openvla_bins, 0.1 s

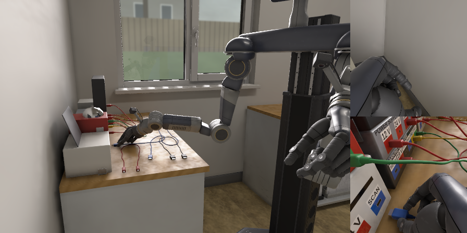R -274 132 1175, -70 71 -3, -27 -22 94, 5, tips 16 31 124, 16 59 125, 6 44 69, -10 40 61, -20 39 55. L 214 84 419, -73 66 18, 4 -23 97, 18, tips 15 -24 124, 15 -71 125, 6 -43 74, -10 -40 66, -21 -39 60. Base. Camera 1175, 0 -97 -23

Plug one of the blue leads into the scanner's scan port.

128 124 127 128 128 128 0 128 126 129 127 130 129 128 128 127 128 128 127 128 128 127 128 128 128 128 128 128 49 128 128 128 128 128 128 128 128 128 128 128 128 128 128 128 128 128 128
